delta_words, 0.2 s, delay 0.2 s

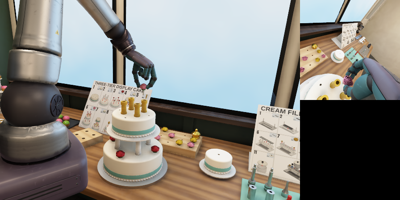R -18 182 845, 0 100 1, 98 0 -19, 22, tips 15 28 124, 24 65 125, 6 65 125, -10 43 55, -22 42 51. Base. Camera 1343, 1 28 96, 100 -4 0

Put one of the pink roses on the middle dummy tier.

R left 59 down 41 near 62 cw 16 close 14t501509498i499496499m500495498r500499500l500500500 B500500500
